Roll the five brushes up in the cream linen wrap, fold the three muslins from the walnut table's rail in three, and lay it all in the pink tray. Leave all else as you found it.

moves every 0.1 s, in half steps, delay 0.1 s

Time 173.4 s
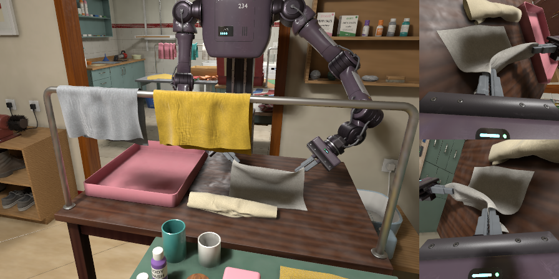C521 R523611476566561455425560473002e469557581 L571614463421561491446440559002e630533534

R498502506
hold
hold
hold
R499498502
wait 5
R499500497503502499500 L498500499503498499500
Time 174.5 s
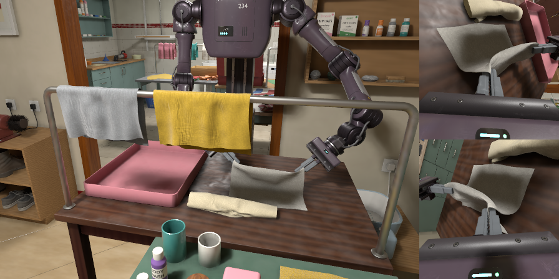C521 R523612476565561456425560473002e469557582 L572614464422562492446440559002e630533534

R497500492505506498500 L498502495504496500500
R496502488505508498500 L498504489504494500500
R497504484505508498500 L497502484507492498500
R495506479508510497500 L498504482510490497500
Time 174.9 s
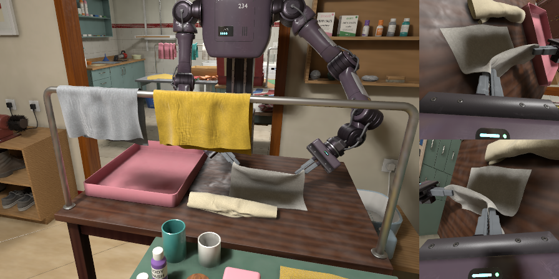C521 R523612474565562456425562478002e470557580 L571616462422562491444438555002e628533533

R494506476510510495500 L497504480509490499500
R494506476508510495500 L497506480509490499500
R494506476508510497500 L497506480509488499500
R493508478508512497500 L495504479509488499500
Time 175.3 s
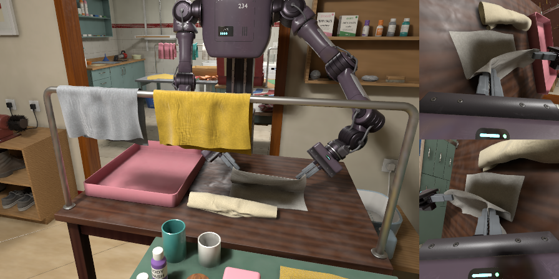C521 R523614468564563455426566488002e471556575 L571617457423563490440435546002e625533528

R493508478508512495500 L496504477509490499500
R494508476508510495500 L496504477509490499500
R494506476508510497500 L497504480511488500500
R494508481510512497500 L496506481511488500500
